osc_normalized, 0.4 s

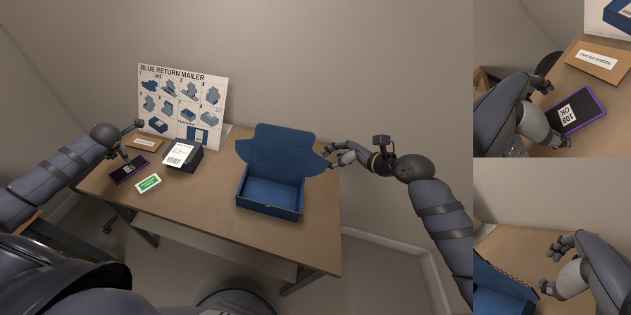R 605 -138 136, -1 71 -71, 100 0 0, 39, tips 15 20 124, 23 74 125, 7 74 125, -10 40 66, -21 39 59. L 447 572 65, 1 1 -100, -40 -92 -1, 85, tips 15 3 125, 24 -97 125, 6 -98 125, -9 -40 66, -22 -39 59. Base. Head 17 49. Camera 125 23 612, 63 20 -75, 30 -96 0

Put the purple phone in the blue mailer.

[0.003, 0.033, 0.004, 0.003, 0.004, -0.002, 0.18, 0.000, 0.000, 0.000, 0.000, 0.000, 0.000, 0.000, 0.000, 0.000, 0.000, 0.000, 0.000, 0.000, 0.000, 0.000, -0.004, 0.011, -0.060, 0.005, 0.001, 0.017, -0.78, 0.000, 0.000, 0.000, 0.000, 0.000, 0.000, 0.000, 0.000, 0.000, 0.000, 0.000, 0.000, 0.000, 0.000, 0.000, 0.000, 0.000, 0.000, 0.000, 0.000]
